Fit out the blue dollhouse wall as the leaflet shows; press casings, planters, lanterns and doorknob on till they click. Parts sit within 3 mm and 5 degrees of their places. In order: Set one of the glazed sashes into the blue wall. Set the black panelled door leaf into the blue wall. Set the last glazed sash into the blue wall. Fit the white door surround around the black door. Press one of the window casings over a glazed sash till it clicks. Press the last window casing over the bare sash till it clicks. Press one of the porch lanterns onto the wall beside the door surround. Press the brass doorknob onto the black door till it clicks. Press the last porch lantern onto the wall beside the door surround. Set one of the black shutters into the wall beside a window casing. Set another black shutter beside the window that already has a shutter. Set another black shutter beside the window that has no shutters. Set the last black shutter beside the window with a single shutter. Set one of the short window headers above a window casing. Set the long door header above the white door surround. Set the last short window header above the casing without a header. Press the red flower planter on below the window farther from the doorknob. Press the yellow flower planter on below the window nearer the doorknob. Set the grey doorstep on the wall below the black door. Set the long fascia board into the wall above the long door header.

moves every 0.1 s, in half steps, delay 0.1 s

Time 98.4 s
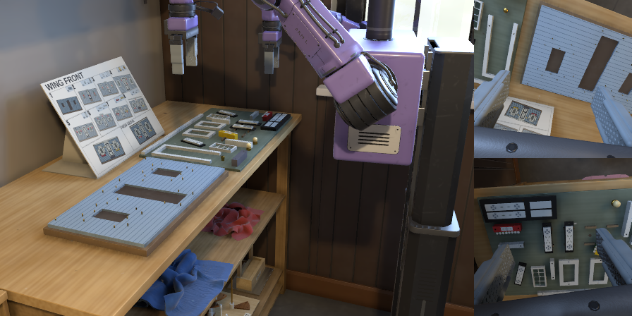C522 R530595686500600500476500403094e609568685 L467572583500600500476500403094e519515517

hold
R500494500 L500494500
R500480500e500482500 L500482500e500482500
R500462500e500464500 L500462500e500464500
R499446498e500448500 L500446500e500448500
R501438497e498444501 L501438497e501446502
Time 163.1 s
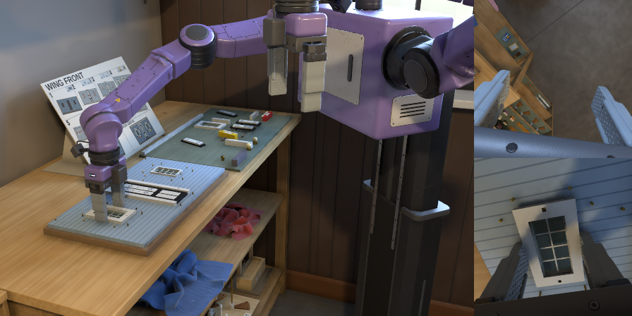C522 R426644520500600500537500593059e475557580 L522555443500600500539500408094e603516425

hold
hold
R501490502
R501468504
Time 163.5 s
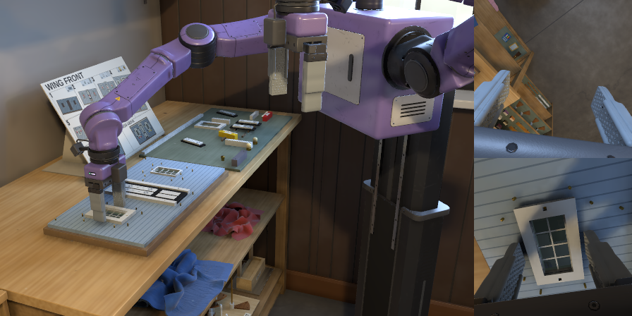C522 R426642520500600500537500593069e475556581 L522555443500600500539500408094e603516425

R507456525
R515458559
R525474595
R531486616
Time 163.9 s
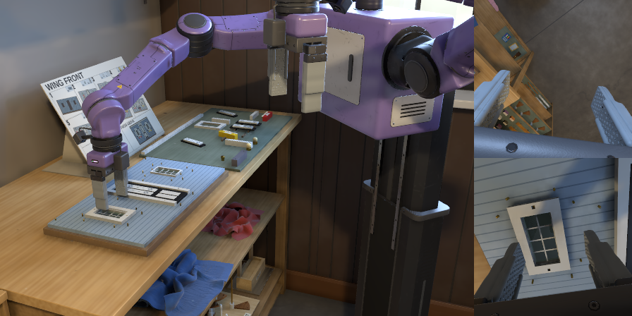C522 R428636525499600500537501593069e473551587 L522555443500600500539500408094e603516425

R535494628
R536500630
R538502629501500497500
R537502627
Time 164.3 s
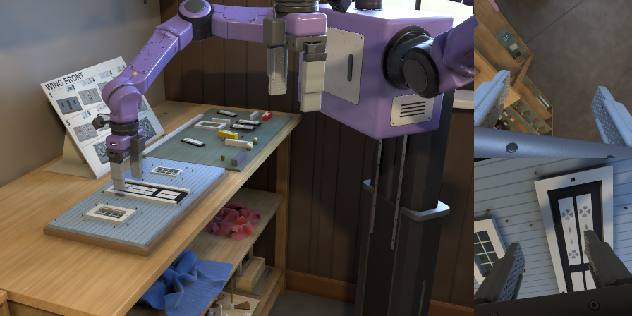C522 R433635547499600499537501593069e473544609 L522555443500600500539500408094e603516425

R537502627
R536502630
R536502630
R534502630
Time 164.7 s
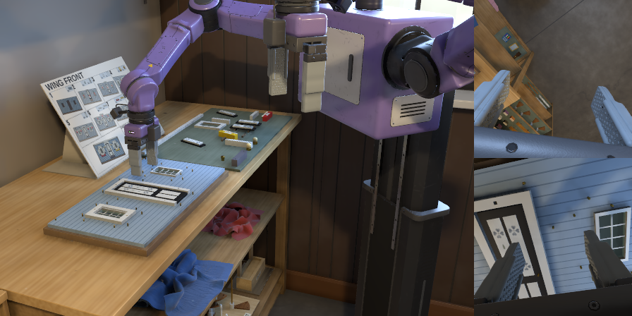C522 R441635572499600499537501593069e481541635 L522555443500600500539500408094e603516425

R536502630
R536502630
R536502630
R536502630
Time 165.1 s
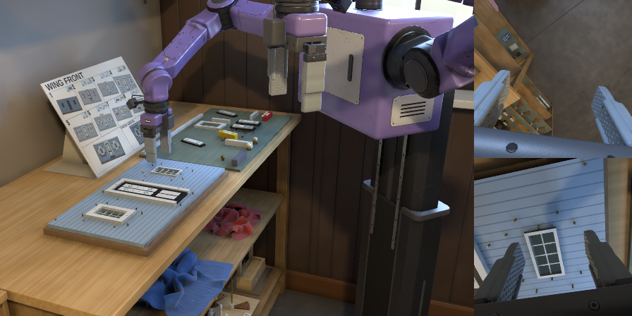C522 R446635592499600499537501593069e491543650 L522555443500600500539500408094e603516425

R536502630
R537502627
R537504627
R537504627
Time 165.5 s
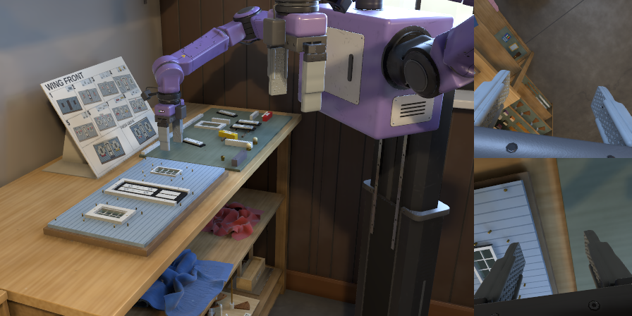C522 R452635614499600499537501593069e511554666 L522555443500600500539500408094e603516425

R534502630e614556527
R535502632e602532519
R535502632
R536502631
